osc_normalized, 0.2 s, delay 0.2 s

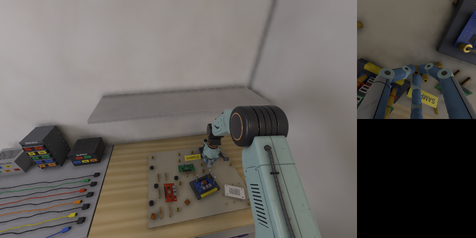R 559 -76 44, 1 0 -100, -6 100 0, 8, tips 0 -11 146, 10 6 146, -11 6 146. Base. Camera 57 195 734, 81 -14 -57, -17 -99 0

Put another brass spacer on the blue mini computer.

[-0.130, 0.129, 0.163, 0.007, 0.001, -0.180, 1.00, 0.000, 0.000, 0.000, 0.000, 0.000, 0.000, 0.000, 0.000, 0.000, 0.000, 0.000, 0.000]
